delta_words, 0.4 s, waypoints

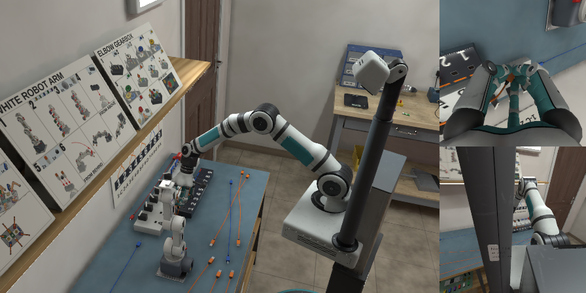R -133 1156 1347, -20 91 -35, -96 -26 -13, 15, tips 0 -15 146, 11 -4 145, 7 10 144, -7 17 147, -14 -9 147. Base. Camera 1289, 3 53 85, 100 -5 0

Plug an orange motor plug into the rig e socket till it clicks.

R left 7 up 2 away 62 tipaway 11 ccw 10 tipleft 8 close 15t500502498i497501498m498497498r501492496l506507496 B500500500
